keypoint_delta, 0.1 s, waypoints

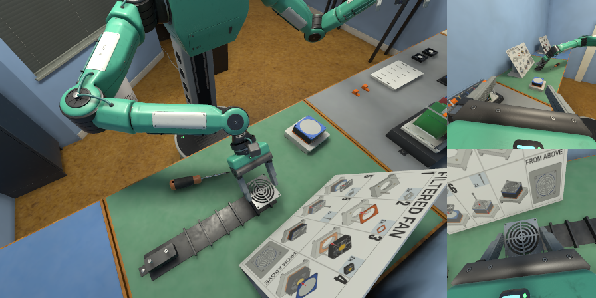R 87 547 235, 35 72 -60, -86 0 -51, 79. L 558 305 751, -43 18 -88, -85 23 47, 110. Base. Camera 630, -3 83 56, 100 4 0

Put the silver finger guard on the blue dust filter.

R550490570496500498504500502 L500500500500500500500500500 B500500500
